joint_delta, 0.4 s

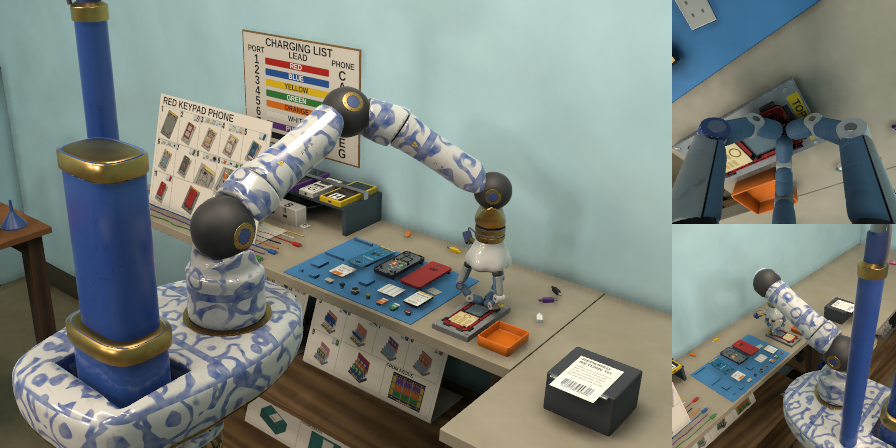R joints -2 60 -48 84 49 57 1, 547 -248 13, 1 -1 -100, 51 -86 1, 7, tips 0 -11 133, 9 6 133, -10 6 133. Torso joints 512. Base. Camera -786 -1014 838, 69 61 -39, 66 -75 0

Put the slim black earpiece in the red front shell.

R500501500500500499500507t500496500i503501500m497501500 B500500500
